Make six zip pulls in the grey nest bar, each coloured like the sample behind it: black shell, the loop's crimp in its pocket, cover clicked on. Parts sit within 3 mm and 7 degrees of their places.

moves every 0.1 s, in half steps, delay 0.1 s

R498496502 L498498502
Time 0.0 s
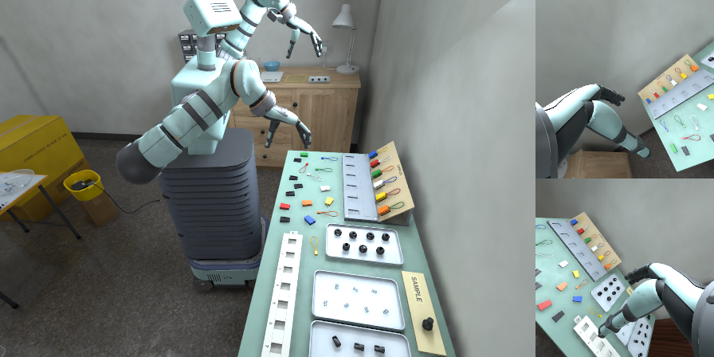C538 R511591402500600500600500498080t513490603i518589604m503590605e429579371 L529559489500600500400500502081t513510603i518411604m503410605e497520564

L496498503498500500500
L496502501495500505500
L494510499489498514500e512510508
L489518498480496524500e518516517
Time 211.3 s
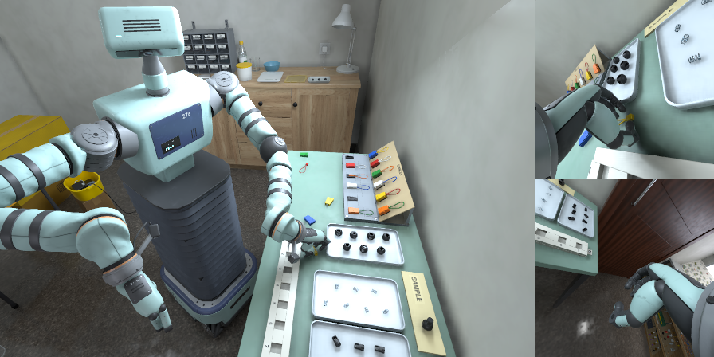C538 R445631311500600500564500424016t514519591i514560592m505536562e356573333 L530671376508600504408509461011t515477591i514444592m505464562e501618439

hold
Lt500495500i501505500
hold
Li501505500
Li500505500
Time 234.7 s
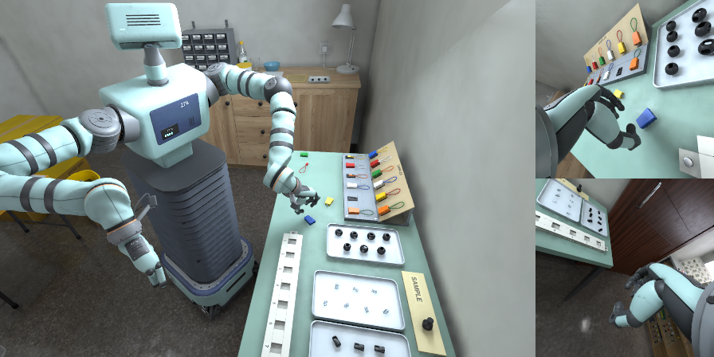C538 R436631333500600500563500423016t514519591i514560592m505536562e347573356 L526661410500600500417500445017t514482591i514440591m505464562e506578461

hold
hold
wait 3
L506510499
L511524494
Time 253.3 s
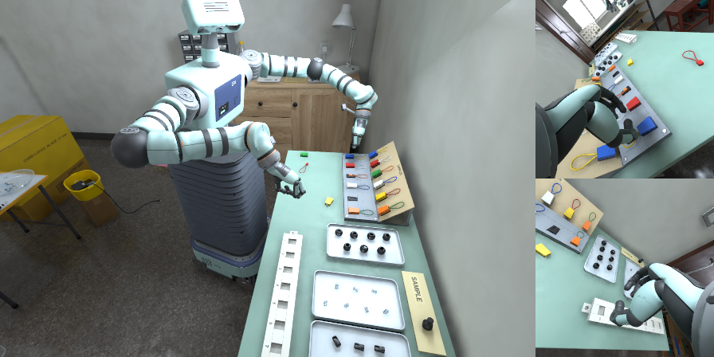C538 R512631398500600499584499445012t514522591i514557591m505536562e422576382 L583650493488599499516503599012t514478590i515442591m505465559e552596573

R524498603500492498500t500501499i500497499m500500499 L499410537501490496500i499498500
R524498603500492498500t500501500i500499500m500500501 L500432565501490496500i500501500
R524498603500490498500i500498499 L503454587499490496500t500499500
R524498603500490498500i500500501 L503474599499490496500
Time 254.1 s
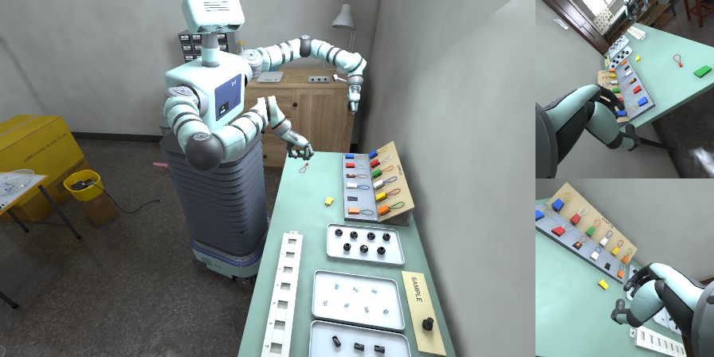C538 R524631443504600498590496456010t514524590i514556592m505536562e459586389 L585631526496600499499501600018t513482590i514439592m505464562e542578602

R522502602500490498500 L502498583503492495500
R524502601500490498500 L501498569503494495500t500499500
R523504599502492498500 L500496551502496498500
R523508599502492498500 L499496535500496500500
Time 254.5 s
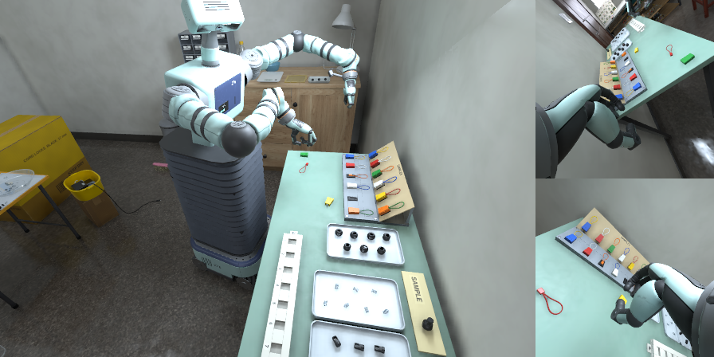C538 R530632466505600497592494462010t514524590i514556592m505536562e479586403 L586631543500600500494500600017t514481591i514440592m505464562e534574613

R519524590500492498500 L498496521
R514548575500490498500
R509570549501490496500 L498496498502500500500
R502584522501492496500
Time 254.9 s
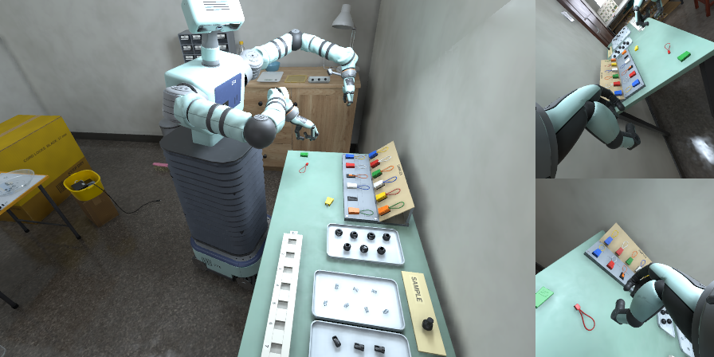C538 R534640484506600497595493469010t514524590i514556592m505536562e492590419 L586631547500600500492500600016t514481590i514440592m505464562e531573616

R498582502502494498500
R498570498502494498500
R496552499
R496536499500496498500
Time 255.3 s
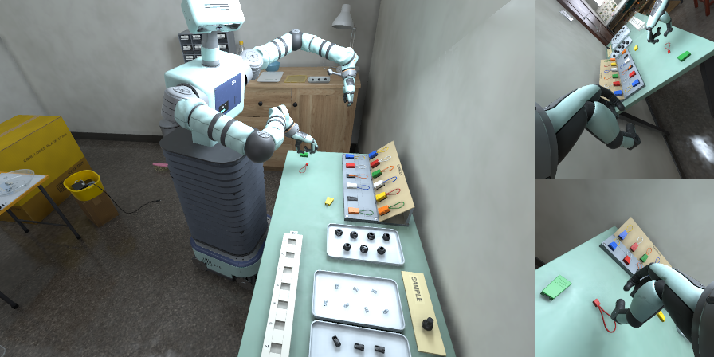C538 R535657486508600498596492473010t514524590i514556592m505536562e490604421 L586631547500600500492500600016t514481590i514440592m505464562e531573615

R498520498
hold
hold
hold
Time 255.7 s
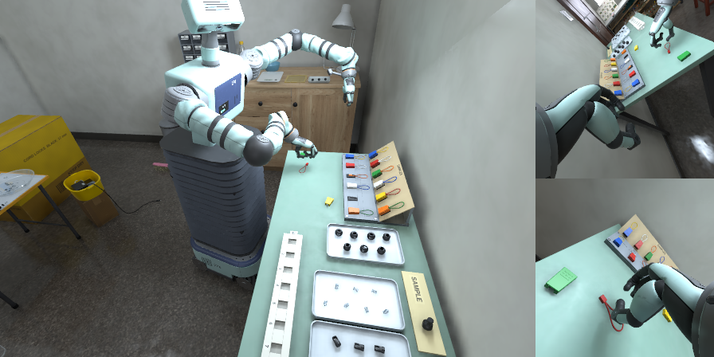C538 R535662486509600497596491474010t514524590i514556592m505536562e489608421 L586631547500600500492500600016t514481590i514440592m505464562e531573615

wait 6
R495496497 L495496497
hold
hold
hold
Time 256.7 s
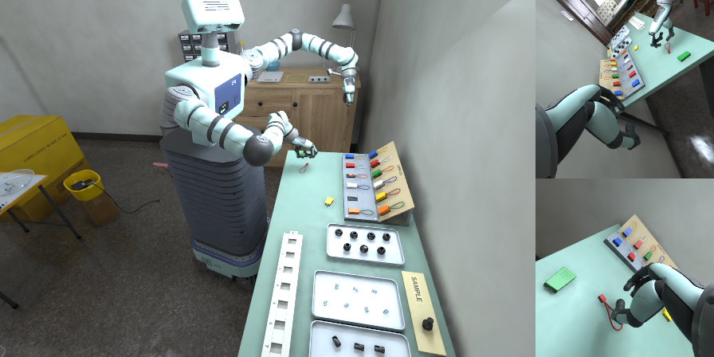C538 R534661486509600497596491474010t514524590i514556592m505536562e489607421 L586631547500600500492500600016t514481590i514440592m505464562e531573615

R501510506
R505524513
R504528511
R501526506
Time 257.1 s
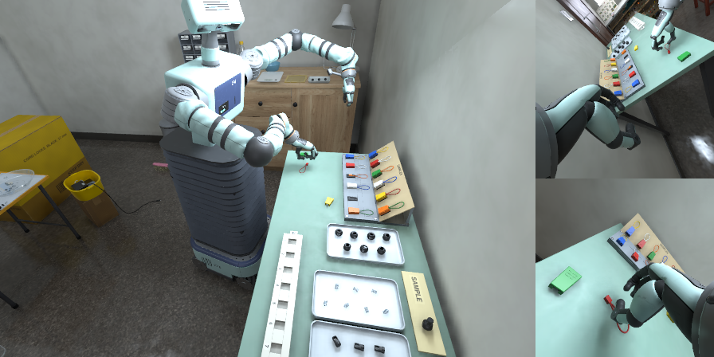C538 R535665487508600497596491474010t514524590i514556592m505536562e489609423 L586631547500600500492500600016t514481590i514440592m505464562e531573615

R498522502e503510507
R498518500e503506504
R498512500
R498506500
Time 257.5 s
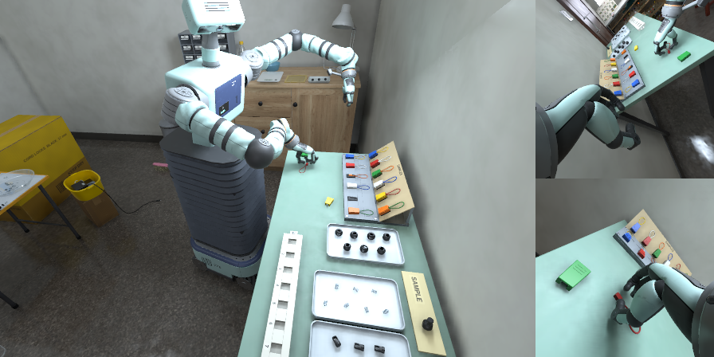C538 R536670488509600497596491474010t514524590i514556592m505536562e489612425 L586631547500600500492500600016t514481590i514440592m505464562e531573615

R496502499
hold
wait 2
Rt501504500i501495500
hold
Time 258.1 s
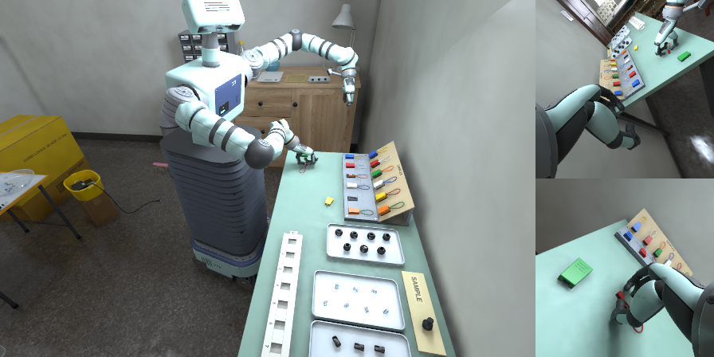C538 R536671488509600497596491474010t514524590i514556592m505536562e489613425 L586631547500600500492500600016t514481590i514440592m505464562e531573615

Ri501494500
Rt500502500i500494500
Ri500494500
Rt500502500i501494499
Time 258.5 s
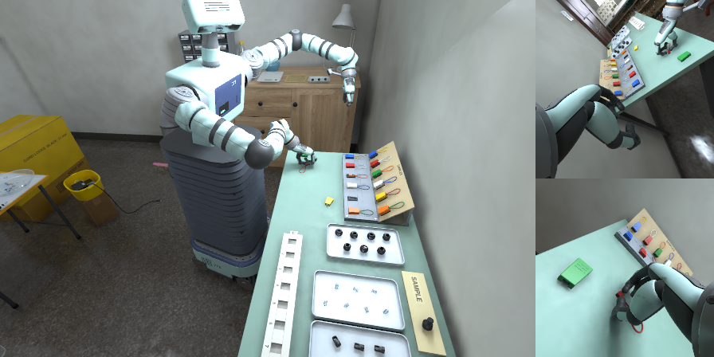C538 R536671488509600497596491474002t515528590i515549592m505536562e489613425 L586631547500600500492500600016t514481590i514440592m505464562e531573615

Rt500501500i500499499
Rt500500499i500498499m500500499
Ri500499499m500500498
Rt500502499i500498499
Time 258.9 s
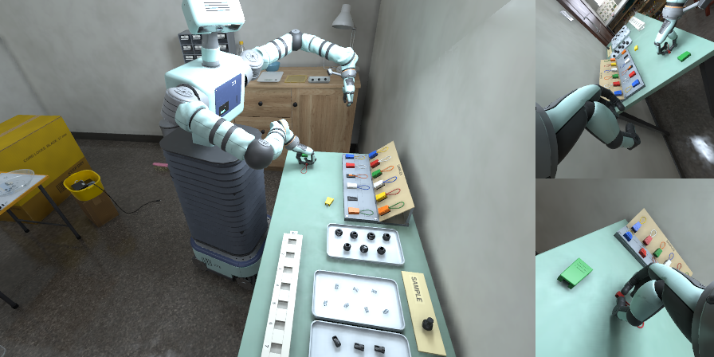C538 R536671488509600497596491474001t515528591i516546592m505536562e489613425 L586631547500600500492500600016t514481590i514440592m505464562e531573615

Rm500500498
hold
hold
R498474498504500499500
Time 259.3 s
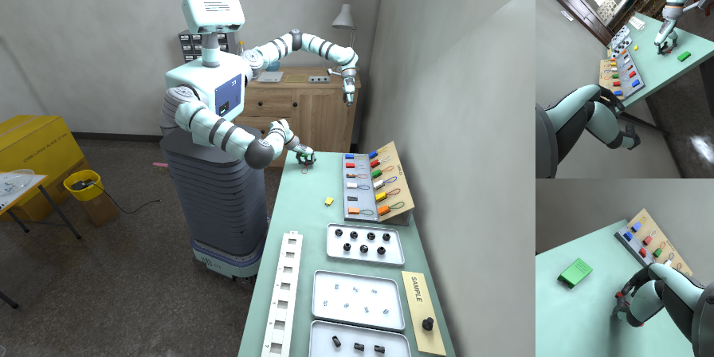C538 R536671488509600497596491474001t515528590i516546592m505537559e489613425 L586631547500600500492500600016t514481590i514440592m505464562e531573615

R498448498508500498500
R498424498508494500500
R499406496508486500500e502440467
R501404482507478503500e493428454
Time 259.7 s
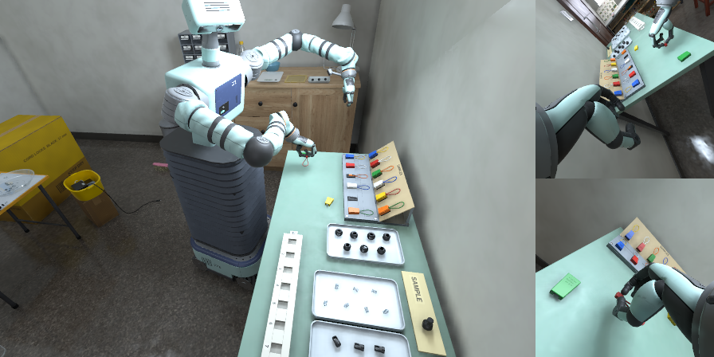C538 R536659488509600503597492477000t514528590i516546592m505536559e489608421 L586631547500600500492500600016t514481590i514440592m505464562e531573615

R505414460503476506500
R511442431502476508500
R517470409502474508500
R517486399501474506500
